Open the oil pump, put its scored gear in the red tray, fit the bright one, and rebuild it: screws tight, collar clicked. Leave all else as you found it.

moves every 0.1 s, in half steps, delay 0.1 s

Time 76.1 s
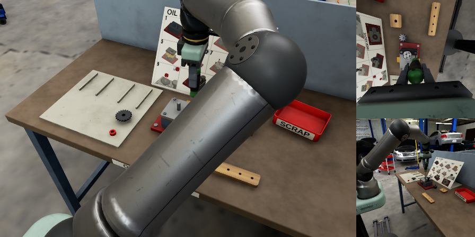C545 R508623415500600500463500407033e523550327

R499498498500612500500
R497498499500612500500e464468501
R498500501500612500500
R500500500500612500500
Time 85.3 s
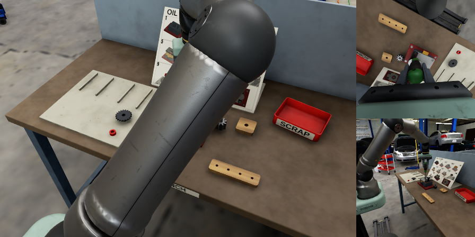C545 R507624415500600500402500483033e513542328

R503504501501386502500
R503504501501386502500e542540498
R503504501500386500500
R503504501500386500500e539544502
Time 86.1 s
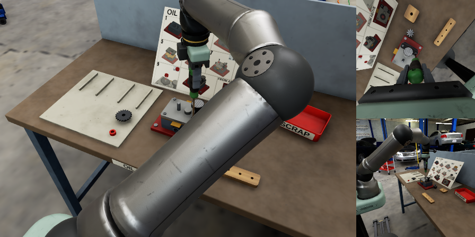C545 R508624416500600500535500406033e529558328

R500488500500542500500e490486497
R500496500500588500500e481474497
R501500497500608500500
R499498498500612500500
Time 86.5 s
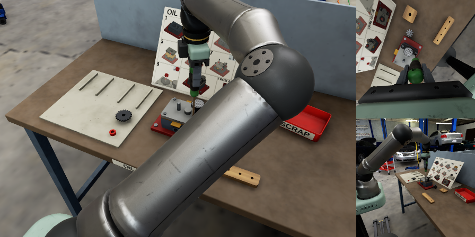C545 R508622416500600500505500400033e527555328

R497498499500612500500e467464498
R497500499500612500500
R499500498500612500500
R500498500500612500500e464468501
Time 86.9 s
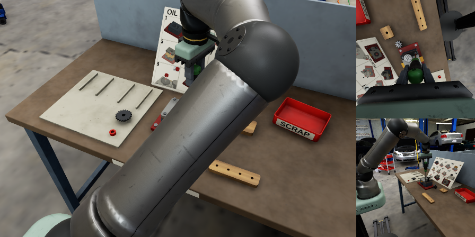C545 R507622415500600500428500431033e519547327

R498498501500612500500
R500500500500612500500
R497500499500612500500e463476504
R498500501500612500500
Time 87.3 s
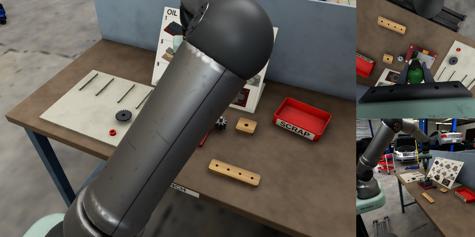C545 R507622415500600500400500510033e510540328

R501500502500612500500
R498498501500612500500e466482507
R498498501500612500500
R501500502500612500500
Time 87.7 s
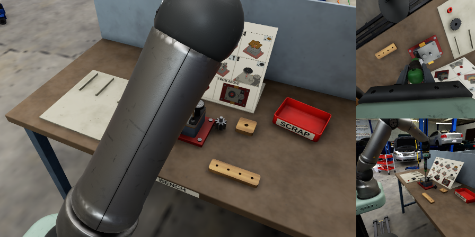C545 R507622415500600500442500582033e502535330

R499500503500612500500e471488507
R500500500500612500500
R502500499500610500500
R501500502500612500500e475492508
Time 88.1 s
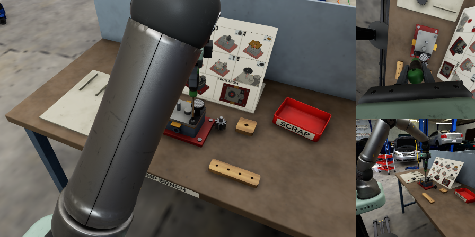C545 R507622416500600500524500597033e495533332

R501498502500612500500
R501500502500604500500
R500506500499564498500
R500512500499522498500
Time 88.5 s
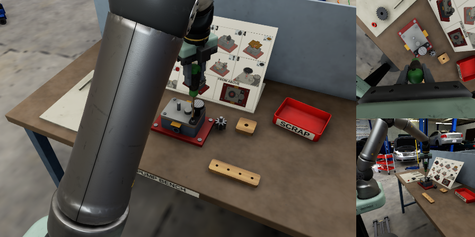C545 R507622416499600500588500548033e490531334

R500510500
hold
hold
R500504500500452500500e517506493
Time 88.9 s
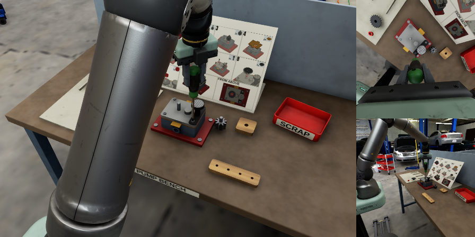C545 R507624416500600500592500539033e489531334

R499504498500404500500
R501504497501388502500
R501504497500386500500e531510492
R500504500500384500500
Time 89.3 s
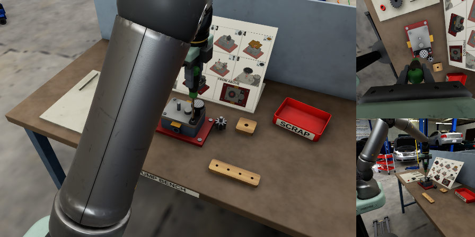C545 R507624416500600500549500587033e493532333

R502504499500384500500
R502504499500386500500e536514492
R501504497500386500500
R502504499500386500500
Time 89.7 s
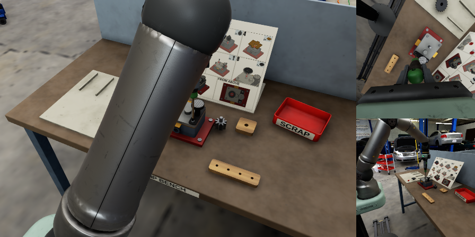C545 R507624416500600500466500594033e499534331

R502504499500386500500e540520493
R502504499500384500500
R504504499500384500500e544526491
R502504499500386500500
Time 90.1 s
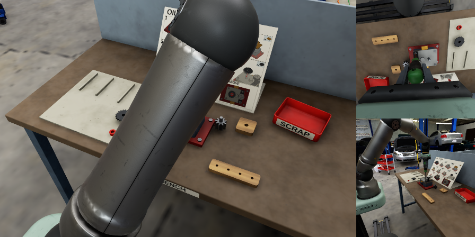C545 R507624415500600500406500535033e507538329

R503504501500386500500
R503504501500386500500e543534496
R503504501500386500500
R503504501501386502500
